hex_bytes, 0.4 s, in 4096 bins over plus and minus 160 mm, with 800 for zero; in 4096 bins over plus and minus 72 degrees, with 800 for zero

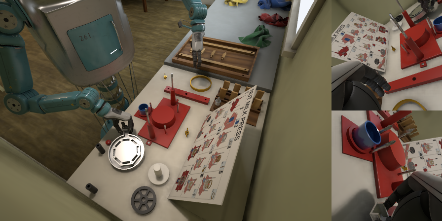R -219 663 416, 5 93 -37, 99 0 15, 10, tips 16 28 124, 16 63 125, 7 45 63. L 118 551 766, 0 100 0, -4 0 100, 61, tips 15 -9 125, 21 -84 125, 4 -84 125. Base. Camera 1482, -5 78 63, 100 6 0

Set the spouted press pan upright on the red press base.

86D8028AE800800800FFF8008008008008008008008008008008008008008008005C9800800800800800800800800800800800800
